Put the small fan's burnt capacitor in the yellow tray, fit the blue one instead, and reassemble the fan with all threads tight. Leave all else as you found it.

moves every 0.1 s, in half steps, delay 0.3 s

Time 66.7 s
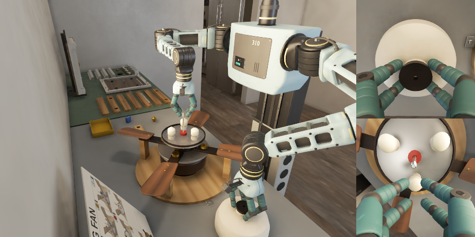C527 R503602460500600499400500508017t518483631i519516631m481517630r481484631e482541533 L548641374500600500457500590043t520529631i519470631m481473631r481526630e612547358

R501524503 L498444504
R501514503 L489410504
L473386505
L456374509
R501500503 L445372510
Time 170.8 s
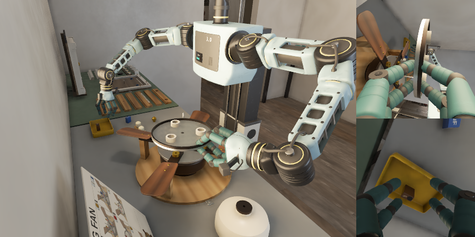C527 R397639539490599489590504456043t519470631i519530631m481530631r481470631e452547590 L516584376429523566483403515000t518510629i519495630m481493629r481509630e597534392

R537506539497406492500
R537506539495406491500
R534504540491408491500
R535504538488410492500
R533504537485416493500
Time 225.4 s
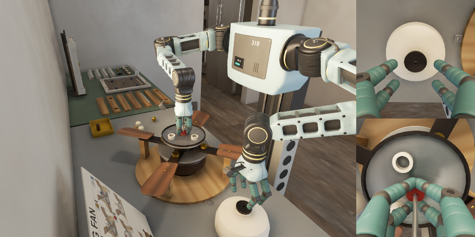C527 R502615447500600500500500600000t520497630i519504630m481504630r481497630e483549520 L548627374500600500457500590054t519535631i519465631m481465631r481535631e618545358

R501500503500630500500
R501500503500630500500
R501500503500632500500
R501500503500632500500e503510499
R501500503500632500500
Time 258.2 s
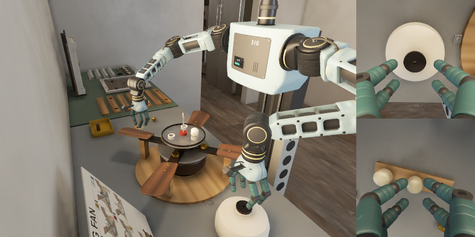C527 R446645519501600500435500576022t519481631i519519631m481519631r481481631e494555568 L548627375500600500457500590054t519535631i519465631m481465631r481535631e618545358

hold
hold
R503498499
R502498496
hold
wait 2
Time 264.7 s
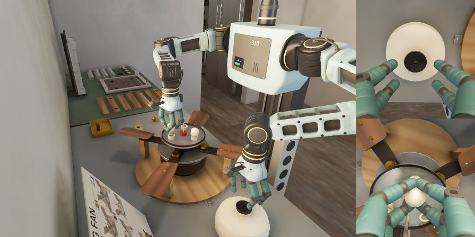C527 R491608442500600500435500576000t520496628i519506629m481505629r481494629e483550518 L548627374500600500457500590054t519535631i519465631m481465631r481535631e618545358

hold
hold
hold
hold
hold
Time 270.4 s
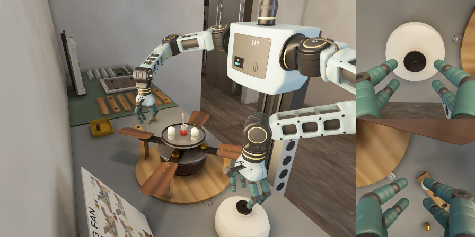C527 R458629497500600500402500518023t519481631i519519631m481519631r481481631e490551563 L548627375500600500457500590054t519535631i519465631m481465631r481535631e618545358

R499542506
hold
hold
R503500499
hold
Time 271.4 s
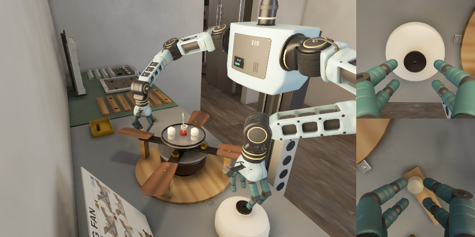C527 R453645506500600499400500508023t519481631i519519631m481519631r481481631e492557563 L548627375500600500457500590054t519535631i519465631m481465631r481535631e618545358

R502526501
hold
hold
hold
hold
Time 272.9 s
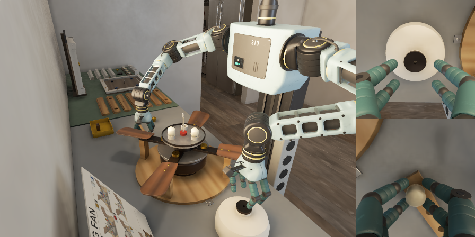C527 R453653505500600500400500508015t519485631i519516631m481516631r481484631e491559560 L548627375500600500457500590054t519535631i519465631m481465631r481535631e618545358

R502490501t500505500i500494500m500495500r500505500
R502478501t500505498i500492497m500493497r500507497
R505460498t500513493i500479489m500479489r500521489
R511444490t500520487i500469479m500468479r500532478
R530424474t499523486i500466476m500466477r500534476
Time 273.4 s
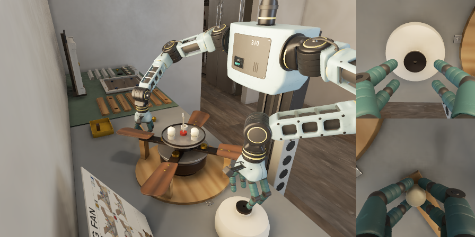C527 R453653505500600500400500508005t519490632i519511632m481512631r481489632e491559560 L548627375500600500457500590054t519535631i519465631m481465631r481535631e618545358

R550410457i500468477m500470479
R566404442t499520489r500532478
R573404437
R577404434
R577404434499500497500
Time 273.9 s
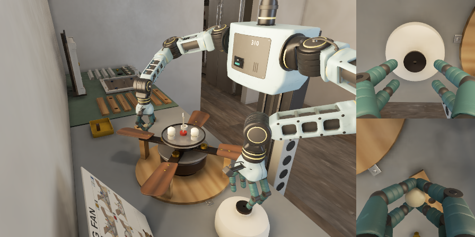C527 R458639501499600500400499508000t520496628i519506630m481505628r481494629e491554563 L548627375500600500457500590054t519535631i519465631m481465631r481535631e618545358

R577404434
R578406435
R578406435e474474446
R577404432e472468437
R577404434
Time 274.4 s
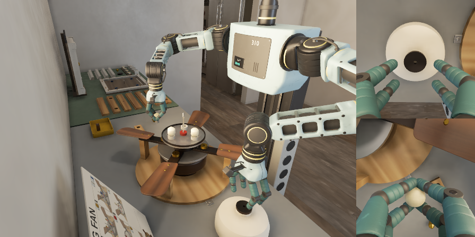C527 R474617486499600499400499509000t520496629i519506630m481505629r481494630e489550561 L548627374500600500457500590054t519535631i519465631m481465631r481535631e618545358

R579408433
R583426430
R583456430
R564518448
R538572469
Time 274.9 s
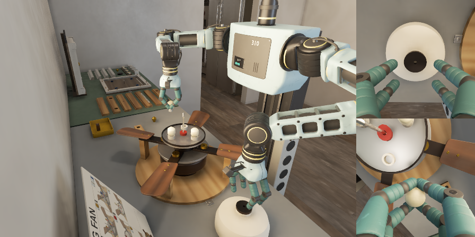C527 R493594469499600500400499509000t520496629i519506630m481505629r481494630e482542543 L548627374500600500457500590054t519535631i519465631m481465631r481535631e618545358

R518592490
R506578501
R502548505
hold
hold
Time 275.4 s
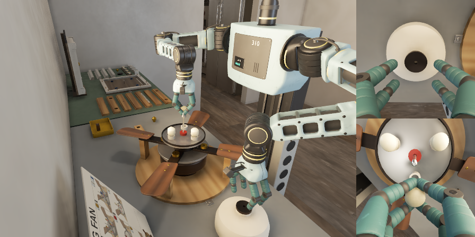C527 R503600459500600500400500509000t520496629i519506630m481505629r481494630e481546533 L548627374500600500457500590054t519535631i519465631m481465631r481535631e618545358

hold
hold
hold
hold
hold
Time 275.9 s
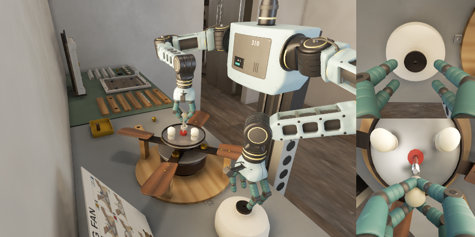C527 R504606460500600500400500508000t520496629i519506630m481505629r481494630e482549533 L548627374500600500457500590054t519535631i519465631m481465631r481535631e618545358

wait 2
R500506504
R498510504
R498514504
R500512504
R502512505
R503510503
R501508503
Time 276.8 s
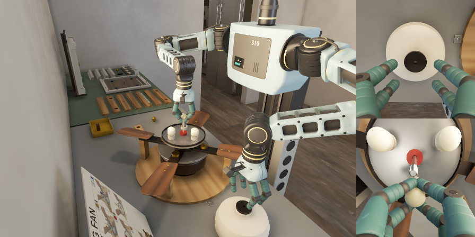C527 R503608460500600500400500508000t520496629i519506630m481505629r481494630e482549534 L548627374500600500457500590054t519535631i519465631m481465631r481535631e618545358

hold
hold
hold
R501504503
R501508503
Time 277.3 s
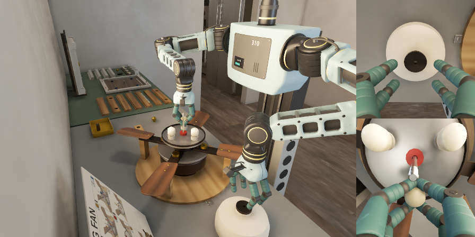C527 R503610460500600500400500508000t520496629i519506630m481505629r481494630e482550534 L548627374500600500457500590054t519535631i519465631m481465631r481535631e618545358

R501512503
R501514503
R501514503
R501516503
R499518502
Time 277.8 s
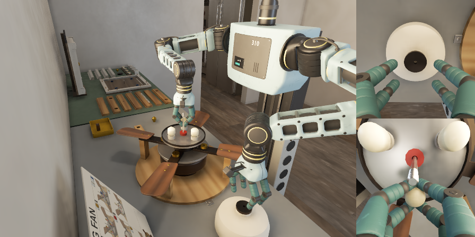C527 R503612460500600500400500508000t520496629i519506630m481505628r481494630e482551534 L548627374500600500457500590054t519535631i519465631m481465631r481535631e618545358

R499516502
R499508502
R499502502
R499496502
R499492502
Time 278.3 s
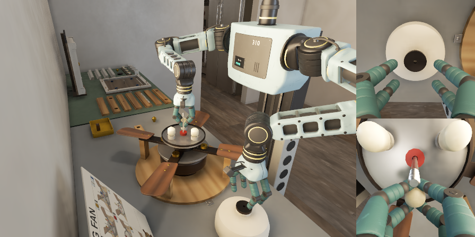C527 R503612460500600499400500508000t520496629i519506630m481504628r481494630e482551534 L548627375500600500457500590054t519535631i519465631m481465631r481535631e617545358

R501490503
hold
hold
R499492502t499519488i500469478m500472480r500531478 L501516503
Rt499512493i500478486m500480488r500523486 L501536503
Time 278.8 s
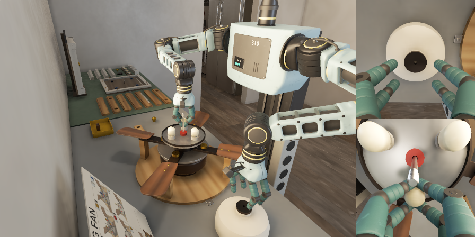C527 R503612460500600500400500508000t520496629i519506630m481504629r481494630e482551534 L548627374500600500457500590054t519535631i519465631m481465631r481535631e618545358

R499494502t499497500i500497497m500499498r500504497 L499552502
Rt499486502i500511501m500513502r500489501 L500554500
Rt499485502i500514501m500515502r500487501 L500550500
R501496503t499485502i500515502m500517503r500487501 L501544503
Rt499492501i500508501m500509501r500490501 L501528503
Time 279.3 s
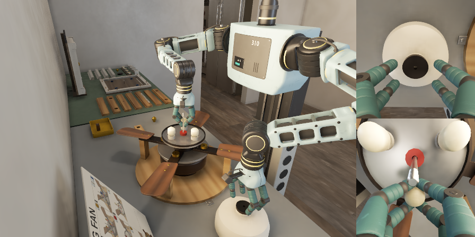C527 R503612460500600500400500508000t520492629i519508629m481506629r481491630e482551534 L548635374501600500457500590054t519535631i519465631m481465631r481535631e615548358

R503498503t499499500i500502500m500503500r500497500
R501474503i500499500m500499500r500501500
R499448506
R493428521t500502500
R483428541t500501500
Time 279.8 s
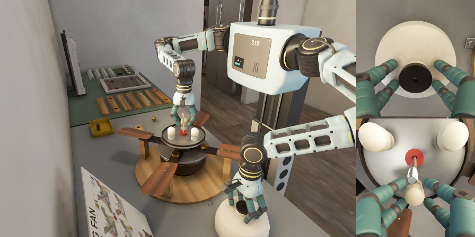C527 R503611460500600500400500508025t519479631i519520631m481521631r481479631e482551534 L547641374500600500457500590054t518535631i519465631m481465631r481535631e613550358

R469466572
R457514599 Lt500500499m500499500
R449546615
R448556619
R448558619
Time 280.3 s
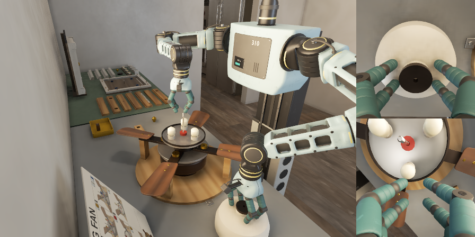C527 R499599469500600499400500508022t518481631i519519631m481519631r481481631e482545541 L547641374500600500457500590054t518535631i519465631m481465631r481535631e613550358

R449558620 Lt500500501
R450556618
R448556617 L502500501
R448558617
R448558617502500501500
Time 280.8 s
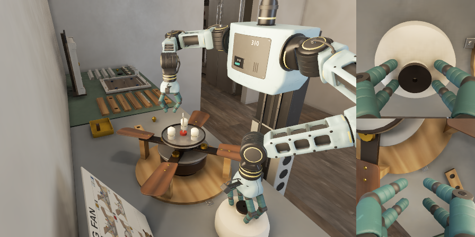C527 R487612495500600499400500508022t518481631i519519631m481519631r481481631e493547569 L547641374500600500457500590054t518535631i519465631m481465631r481535631e613550358

R448556617
R448556617
R448556617 Lt500500499
R448556617
R449554615
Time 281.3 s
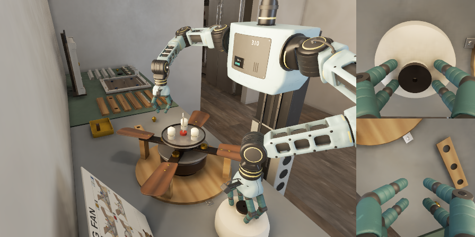C527 R474627525501600499400501508022t518481631i519519631m481519631r481481631e510544586 L547641374500600500457500590054t518535631i519465631m481465631r481535631e613550358

R452552610
R460544592 Lt500500501
R471532568
R482516538
R494506517
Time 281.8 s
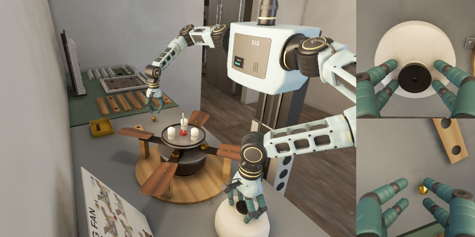C527 R463639548501600499400501508022t518481631i519519631m481519631r481481631e514543589 L547641374500600500457500590054t518535630i519465631m481465631r481535631e613550358

hold
hold
Lt500500499
hold
hold
R503498497 L503500499
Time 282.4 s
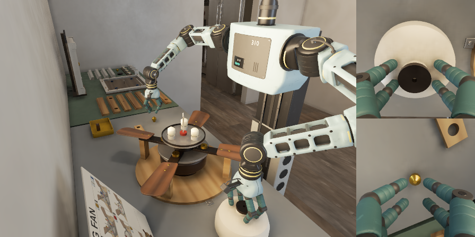C527 R460642555500600500400500508022t518481631i519519631m481519631r481481631e513543589 L547641374500600500457500590054t518535631i519465631m481465631r481535631e613550358

R504498495 L503500497
hold
Lt500500501
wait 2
Lt500495500i500505500m500505500r500495500
hold
L502498501t500495500i500505500m500505500
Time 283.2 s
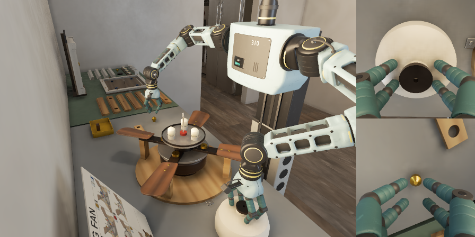C527 R460642555500600500400500508022t518481631i519519631m481519631r481481631e513543589 L548641374500600500457500590054t518535631i519465631m481465631r481535631e613550358

Lt500495500i500505500m500505500r500495500
Lt500495500i500505500m500505500r500495500
Lt500495500i500505500m500505500
Lt500495500i500505500m500505500r500496500
Lt500494500i500506500m500505500r500496500
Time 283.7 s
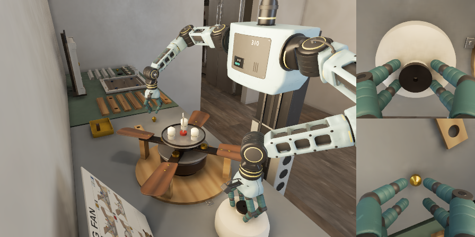C527 R460642555500600500400500508022t518481631i519519631m481519631r481481631e513543589 L548641374500600500457500590042t518529631i519471631m481471631r481529631e613550358

Lt500494500i500506500m500505500r500496500
Lt500494500i500506500m500505500r500496500
Lt500494500i500501500m500505500r500496500
Lt500499499i500502499m500501499r500500501
Lt500489496i500517494m500516495r500486496
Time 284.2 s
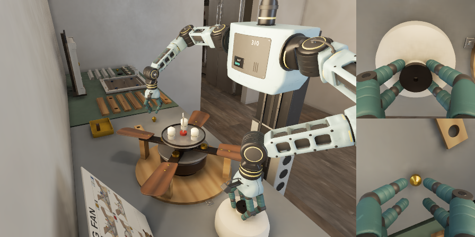C527 R460642555500600500400500508022t518481631i519519631m481519631r481481631e513543589 L547640374500600500457500590030t518523631i519477632m481477631r481524631e613550358

Lt500480491i500532485m500530486r500471487
Lt500474488i500539478m500538479r500462479
Lt500473486i500539476m500539475r500461476
Lt499472485i500540474m500540474r500461475
hold
